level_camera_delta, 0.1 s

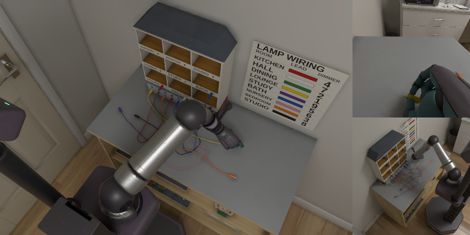R 224 1300 667, 42 87 27, 54 0 -84, 1, tips 17 34 106, 19 56 108, 7 45 62, -10 43 56, -22 41 51. Base. Camera 1327, -4 85 52, 100 5 0

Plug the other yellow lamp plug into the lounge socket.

R493507494500504500499t501508496i502491495m500500500r500500500l500500500
